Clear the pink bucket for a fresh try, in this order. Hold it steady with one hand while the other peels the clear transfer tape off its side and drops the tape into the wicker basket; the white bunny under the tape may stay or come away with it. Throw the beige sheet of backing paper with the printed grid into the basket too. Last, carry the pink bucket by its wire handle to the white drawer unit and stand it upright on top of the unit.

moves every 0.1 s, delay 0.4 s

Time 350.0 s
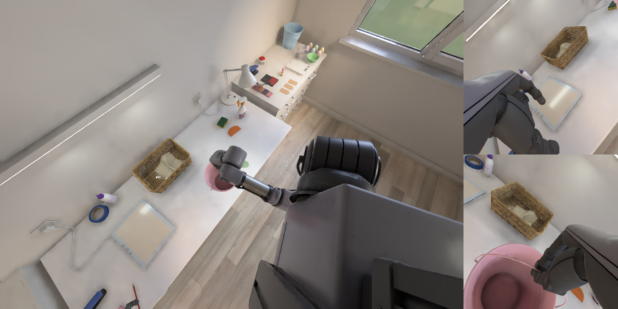C564 R485680317511599492419514556000t513545623i521550625m505550625r489550621l472547609e567646267 L419672181500600500556500417039t515491624i524417626m505456574r489460566l473463560e502631121

B496459491
B496455490
B496451489
B495446488
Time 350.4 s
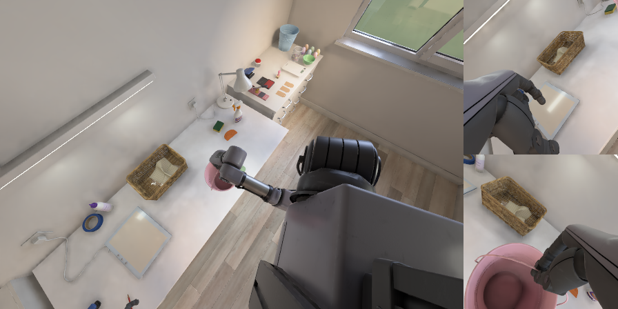C564 R485680317511599492419514556000t513545623i521550625m505550625r489550621l472547609e566646265 L419672181500600500556500417039t515491624i524417626m505456574r489460566l473463560e501631119

B495442487
B494439487
B494435486
B494432485
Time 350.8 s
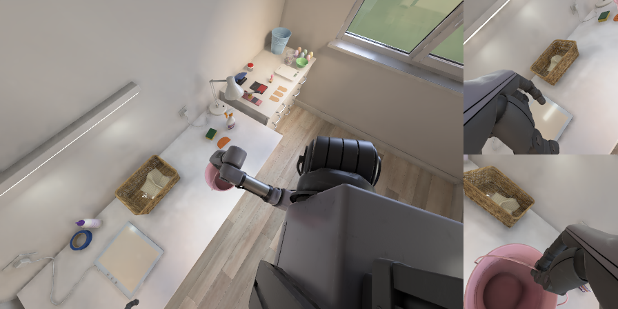C564 R485680317511599492419514556000t513545623i521550625m505550625r489550621l472547609e565646265 L419673181500600500556500417039t515491624i524417626m505456574r489460566l473463560e501631118

B494430485
B493428484
B493427484
R500499500r500499500 B493427484
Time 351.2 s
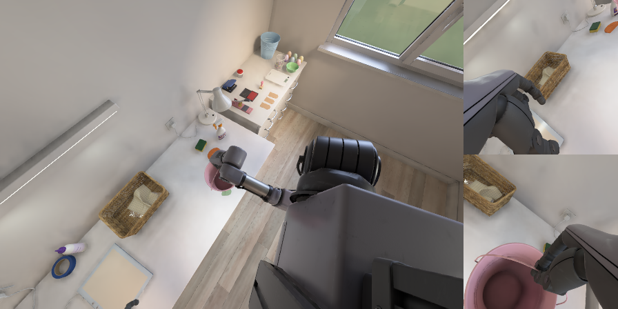C564 R486680318512599492419514556000t513545623i521550625m505550625r489550621l472547609e565646264 L420673181500600500556500417039t515491624i524417626m505456574r489460566l473463560e501631117

B493425484
B493426484
Rr500497499 B493427484
B494428484
